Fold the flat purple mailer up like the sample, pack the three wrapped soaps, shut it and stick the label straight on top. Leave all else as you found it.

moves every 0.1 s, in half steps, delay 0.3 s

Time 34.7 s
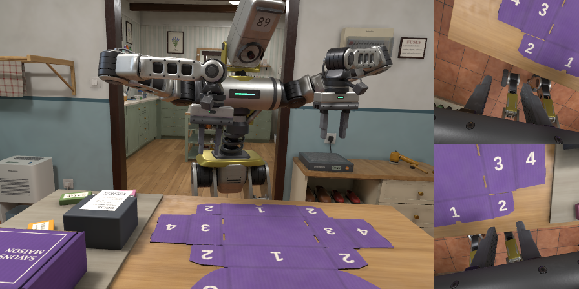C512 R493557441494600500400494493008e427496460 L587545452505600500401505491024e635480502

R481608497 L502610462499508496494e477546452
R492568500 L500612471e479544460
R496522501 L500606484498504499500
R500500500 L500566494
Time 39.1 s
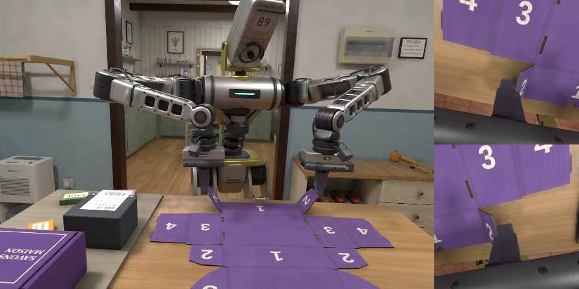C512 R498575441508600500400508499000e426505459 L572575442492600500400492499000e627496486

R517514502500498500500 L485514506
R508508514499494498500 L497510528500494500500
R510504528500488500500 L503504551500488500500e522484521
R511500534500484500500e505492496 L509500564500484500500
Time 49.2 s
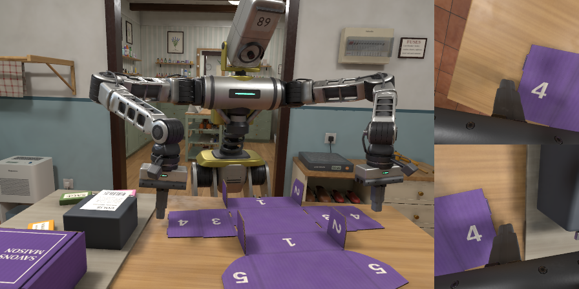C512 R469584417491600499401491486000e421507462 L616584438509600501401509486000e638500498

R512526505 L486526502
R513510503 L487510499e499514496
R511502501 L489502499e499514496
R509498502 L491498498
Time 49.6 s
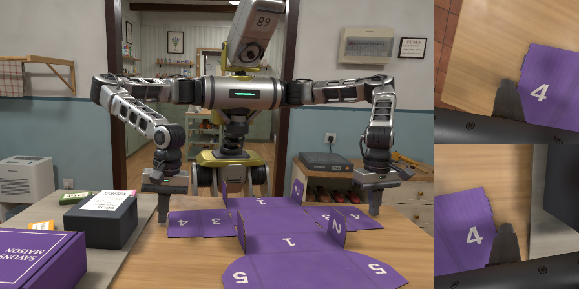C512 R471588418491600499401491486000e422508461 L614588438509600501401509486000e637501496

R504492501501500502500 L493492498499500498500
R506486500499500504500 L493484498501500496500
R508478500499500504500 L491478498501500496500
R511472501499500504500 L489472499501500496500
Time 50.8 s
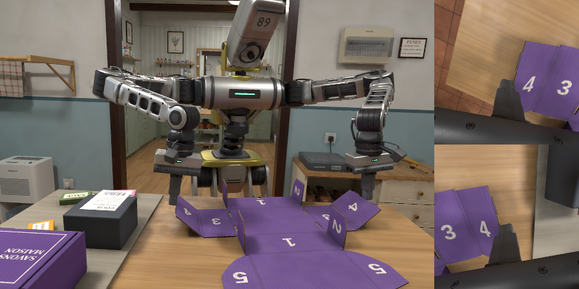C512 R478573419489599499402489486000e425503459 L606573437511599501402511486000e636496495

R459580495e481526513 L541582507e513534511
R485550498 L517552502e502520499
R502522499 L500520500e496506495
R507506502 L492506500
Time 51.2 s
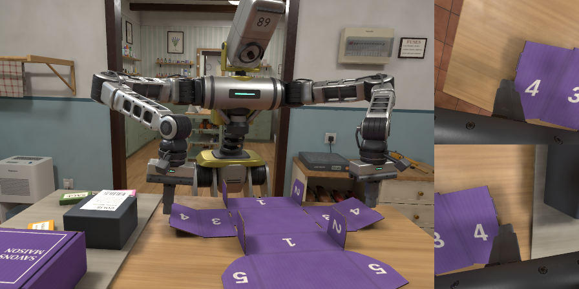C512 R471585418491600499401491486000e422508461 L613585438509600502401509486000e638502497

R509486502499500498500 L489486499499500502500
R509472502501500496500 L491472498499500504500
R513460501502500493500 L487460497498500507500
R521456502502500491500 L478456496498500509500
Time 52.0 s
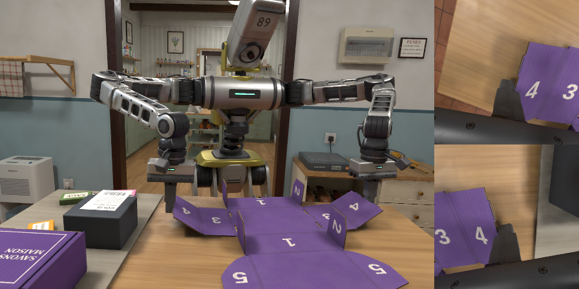C512 R476578419498600500401498486000e422505462 L608578438502600500401502486000e638499498

R571492510502500491500 L429492490500500508500e476490471
R567512509500500492500 L435510489500500508500
R560524508500500494500e534504478 L442522491500500508500
R554526508500500494500 L446528492498500507500
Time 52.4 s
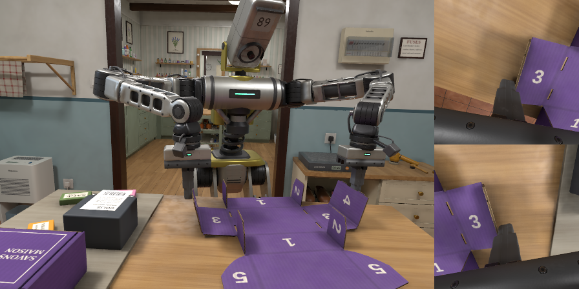C512 R491572421505600501401505486000e427504458 L593572436495600499401495486000e635497494

R547532506501500496500 L453534494
R539540506 L459538495
R530544504 L470544496
R519544503 L479544498
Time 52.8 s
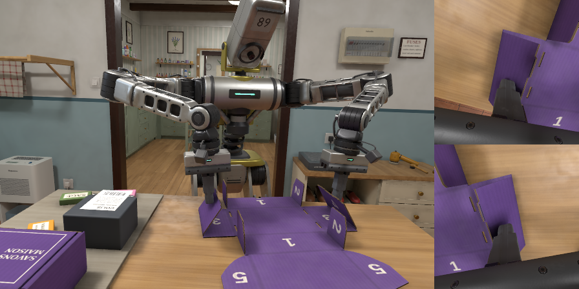C512 R503578423509600501401509486000e434506454 L582578434492600498401491486000e630499488

R511528501 L489528499
L498510499
hold
hold
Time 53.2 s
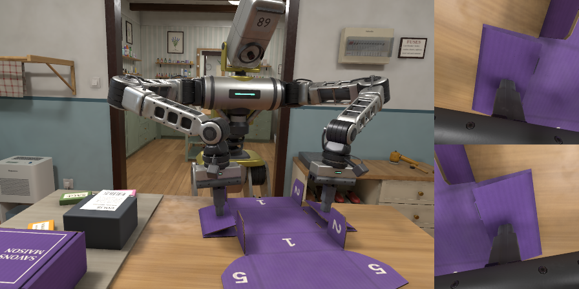C512 R506585423509600501401509486000e439510451 L578585433492600499401491486000e627503484

hold
R470464496501500502500 L530464502
R438434492 L560434507
R416442490502500491500 L582442513498500509500
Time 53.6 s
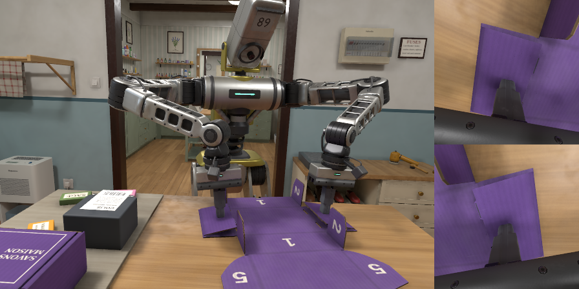C512 R506585423509600501401509486000e439510451 L578585433491600499401491486000e627503484

R411478487503500481500 L589476513499500519500e558504567
R433530489504500476500 L569528508498500523500e543524552
R463566493502500477500 L536568505498500521500
R484554496503500487500 L515556502497500513500
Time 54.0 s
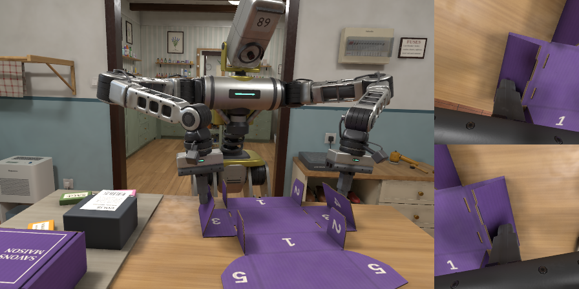C512 R490575421515599502402515486000e424507460 L593575435485599498402485486000e637501496

R496520499501500496500 L504520501
L500500500
hold
R502502499499500504500 L498504499501500498500
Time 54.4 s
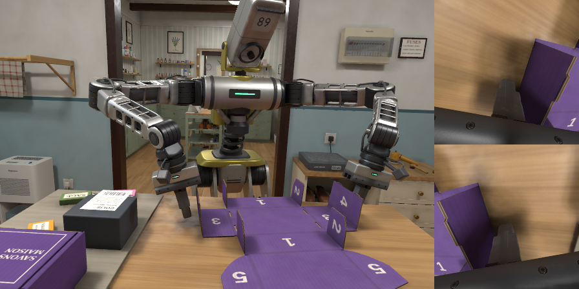C512 R486584420526597504404526486000e419512464 L598584436474597496404474487000e641507500

R513516503498500515500 L485518498504500484500
R524530504497500528500 L474530497505500472500
R524526504495500535500e560488455 L474522497505500465500
R519510503494500533500 L482508496504500468500
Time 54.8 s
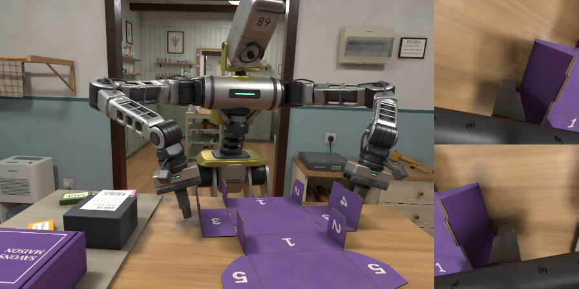C512 R487585421521598503403521486000e421512462 L597586436479598497403479486000e639506498

R513498503497500519500 L489500499501500481500
R509498502 L491498498500500494500
R506492500 L494492500
R504486501 L494486500
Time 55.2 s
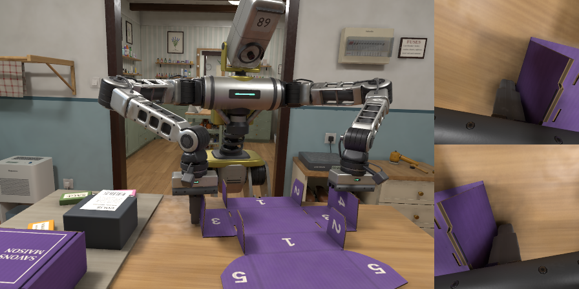C512 R491589421500600500401500486000e432509455 L593589435500600500401500486000e631504489

R504480501 L494480500
R506474500 L494474500
R511468501499500498500 L489468499
R517462502499500496500 L485464498499500504500
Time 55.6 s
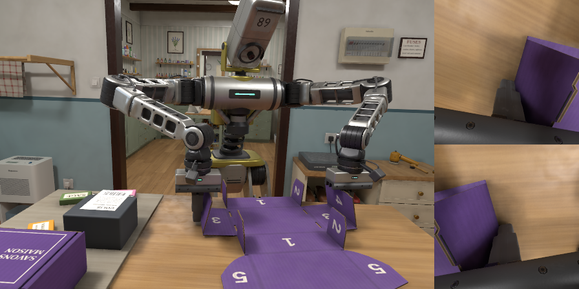C512 R491585421499600500401499486000e432508455 L592585435501600500401501486000e631503489

R524460504501500489500 L476460496499502511500
R528460505502500483500 L472460495498502517500
R533462506503500481500 L465462495497500519500e506488509
R536466505503500481500 L464466495496500518500
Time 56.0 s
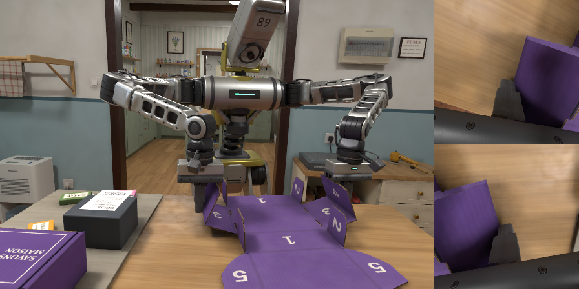C512 R494578422503600501401503486000e432506455 L589578435497600500401497486000e632500490

R524480504 L476480496499500511500
R509494502 L491494498500500506500
hold
hold
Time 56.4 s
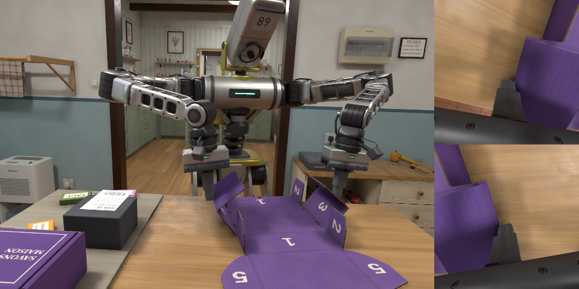C512 R500572423513599502402513487000e430505456 L584572434487599498402487486000e632498491

R459476493 L535482507
R422448488 L567460511499500498500
R436416495499500504500 L561434510501500496500
R475400501500502506500 L531418506503500495500
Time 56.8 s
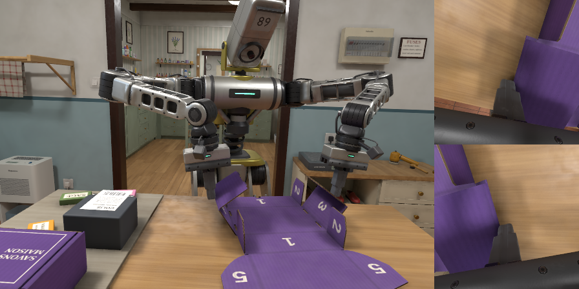C512 R497570422513599502402513486000e428504457 L586571434486599498402486486000e634498493

R506412513502522506500 L504412499502500493500e491456505
R520440528503546503515e507464502 L478418496502500491510
R527470538502558499500 L444448492500500492508
R529490540501562498531 L418482489500500494531
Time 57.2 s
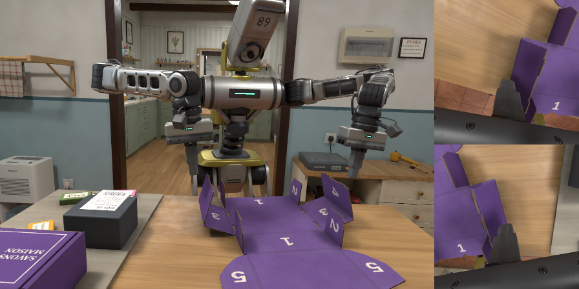C512 R490552422511599501401511493000e423498461 L594555436489599499402489486000e637492498

R529500540503564497500 L405502486502500493500
R531502539503564495540 L403504485502500493540
R532502541503564495538 L405504486500500494524
R530502542503564495526e508484498 L405506486501500496527e427488453
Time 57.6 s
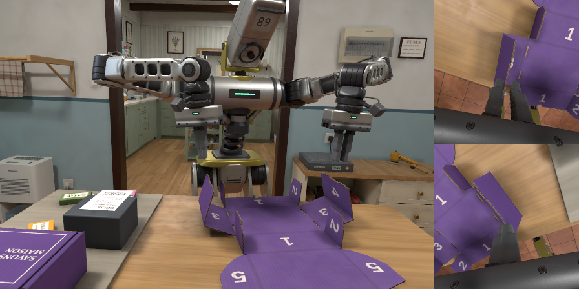C512 R496548432511599497410512543024e424494462 L576548433496600500401496486045e627486489

R529500540501564496500 L405508486501500496500
R528502540503566495516 L409514487498500494524
R529504540503566495500 L433544491499500496500
R529510540503564495516 L463574493499500498507
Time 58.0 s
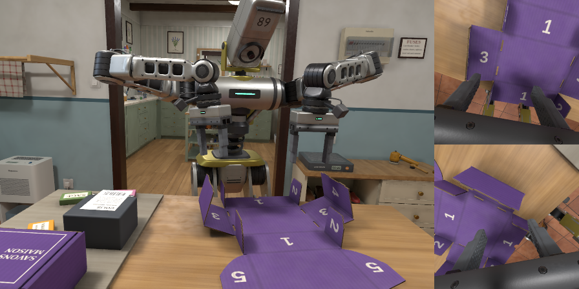C512 R503548440512599492440514579077e426491461 L555550430500600500401500486093e611484478

R528534536503556497500 L487592497
R522564529501544498512e530506479 L496596499
R511592516501526498500 L500598500
R503600503 L502590499e491540490
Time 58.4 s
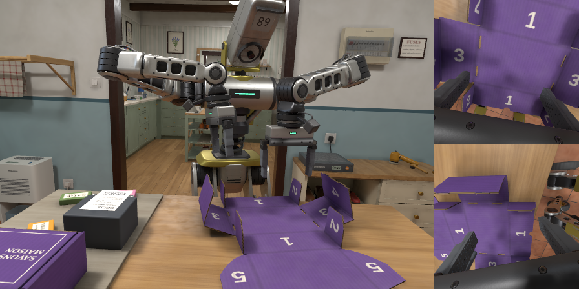C512 R508551448511599489476513596096e431489458 L548563429502600500401502486110e602491472

R498568501 L500556500e492522494
R498524501 L500518500e497512497
Le500500500
hold
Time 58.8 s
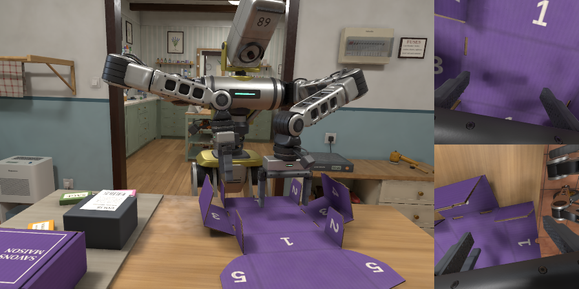C512 R510569449511599489487513598108e434496455 L548581429502600500401502486110e600499470

hold
R496528499 L496526501
R491552498 L493550504500498500500
R493542496 L493552504
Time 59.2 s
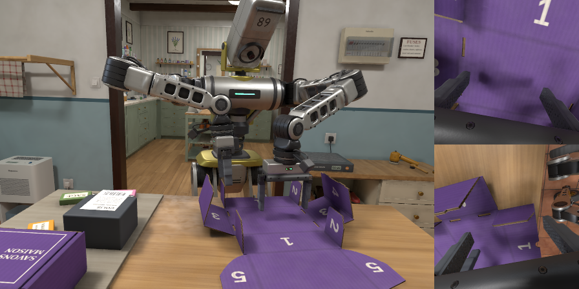C512 R510570450511599488487513598108e434496455 L548581429502600500401502486110e600499470

R498514494 L498536501
R501500489 L502524499
R503498481
R504486476
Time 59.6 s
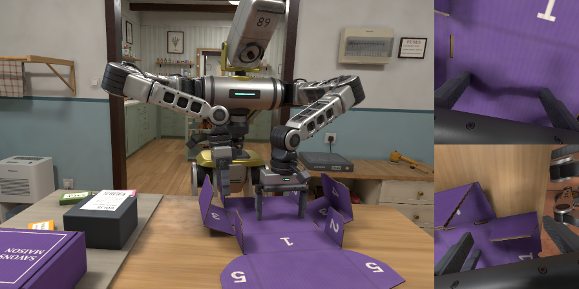C512 R509577449511599488487513598108e434500454 L547588430501600499401500485109e599504469

R503474474
R505466464499500496500
R506464453500500492500
R508466438501500487500e490486509
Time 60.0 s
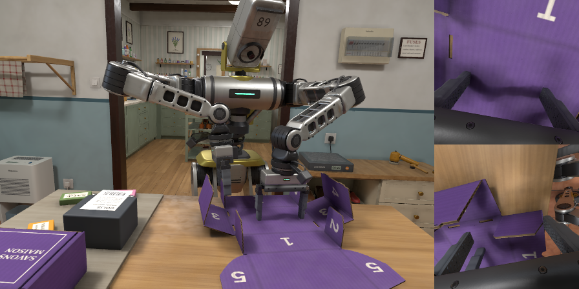C512 R509573445511599489487512598109e434499454 L547588429500600499401500485109e599504469

R511474427500500485500e491492506
R511488418496500486500
R511502418495502491500
R509516425
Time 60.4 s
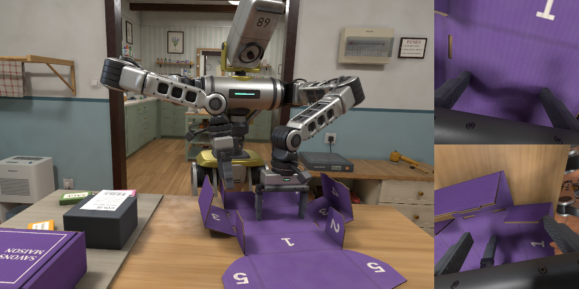C512 R511566434519598492487510599110e432497456 L547588429500600499401500485109e599504469

R508524440
R503522464
hold
hold
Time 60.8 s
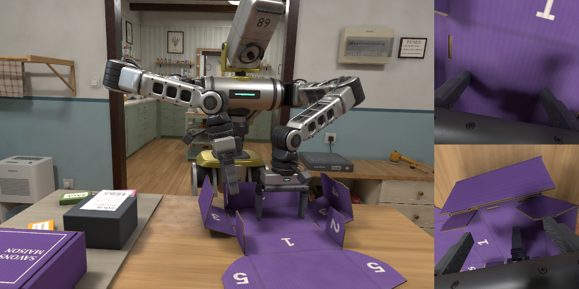C512 R513566421522597492489511599108e436499453 L547588429500600499401500485109e599504469

hold
R503486474501498504500
R507464450508496508500
R513468432513494511500
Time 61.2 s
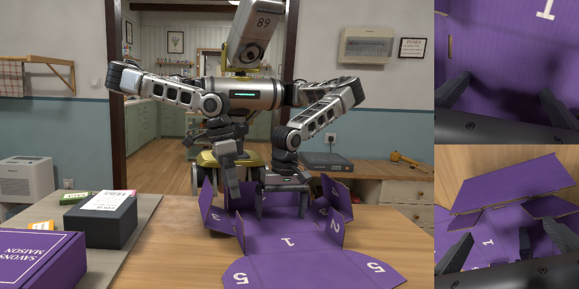C512 R513566420522597491489511599108e436499453 L547588429500600499401500485109e599504469

R512492428521494515500
R512514430521494515500
R512530437518494514500
R507548450515496510500
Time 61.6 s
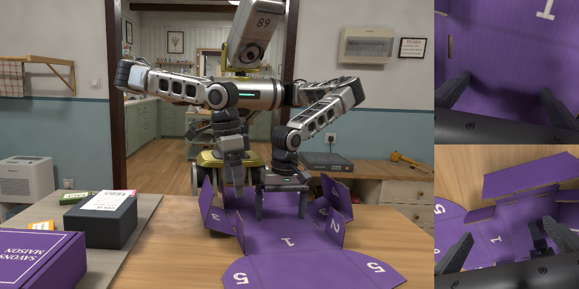C512 R515561408514599503485499599108e449499448 L547588429500600499401500485109e599504469

R504572476
R498578501
R494550516
R496512522500500500500
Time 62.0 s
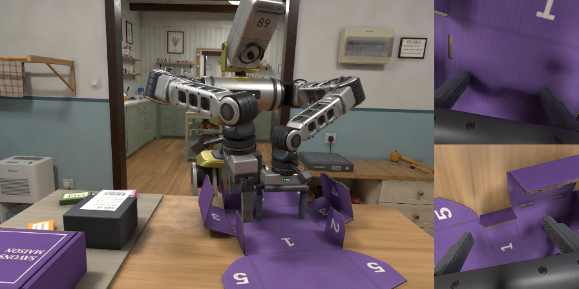C512 R517573398507599515482487598108e467507445 L547588429500600499401500485109e599504469

R496484522
R496474524
R494472533503500497500e466472505
R493470543507500494500
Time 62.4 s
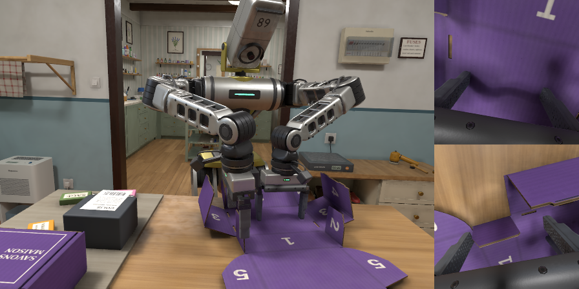C512 R516575402507599513482488598110e462508445 L547588429500600499401500485109e599504469

R491472552510500491500
R491476558514498490500
R489482565516498489500
R489492567514500492500
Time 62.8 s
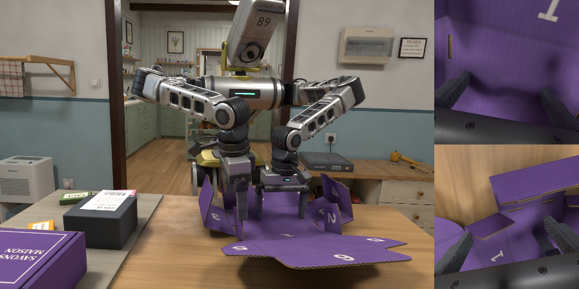C512 R514568409511598514482488598110e453502447 L547588429500600499401500485109e599504469

R495506564511510495500
R499516558508518500500
R502524551504524501500
R500526539502522501500
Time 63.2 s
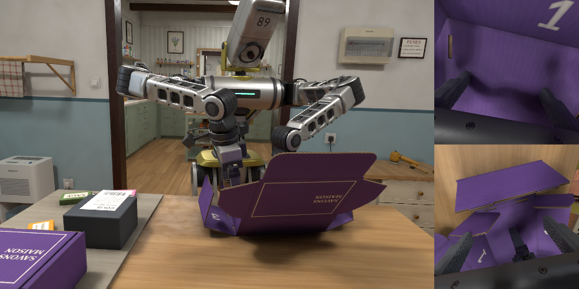C512 R513565422518596520483483597109e443502450 L547588429500600499401500485109e599504469

R500520523
hold
R498510501506502500500
hold
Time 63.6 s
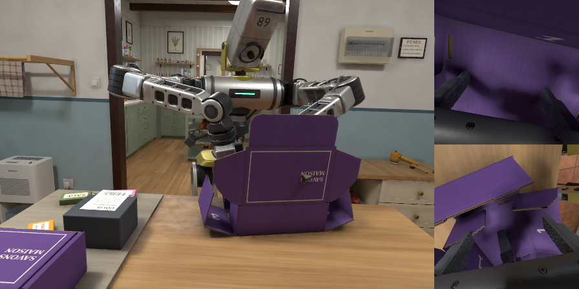C512 R513567431521596517496484599108e438502452 L547588429500600499401500485109e599504469

hold
hold
R498516501 L502480501
R499520502 L501440504503498497500
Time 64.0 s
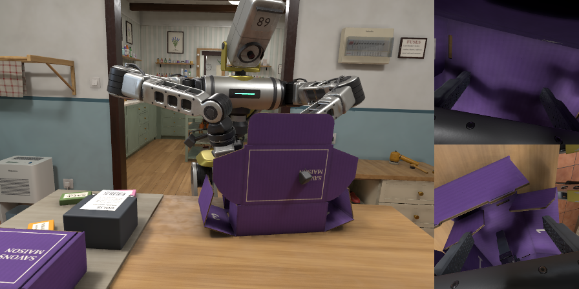C512 R514568431522596518496483598108e438502452 L547588429500600499401500485109e599504469

R497520503503500503500 L493420521
L486432549502498499500
L483454573504498501500
L480470588507500502500
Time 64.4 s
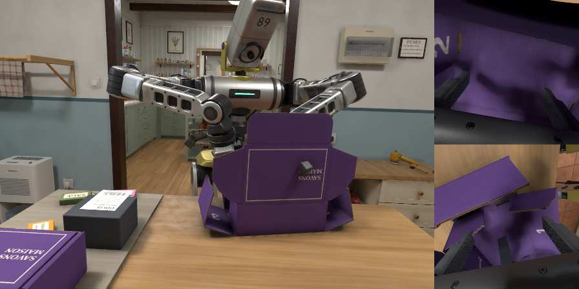C512 R513568431521596517496484599107e438502452 L546576433501600500401501484110e601498471

L480482595507500502500e516470514
L481488596505500503500e509472512
L481502596e504480507
L483518590
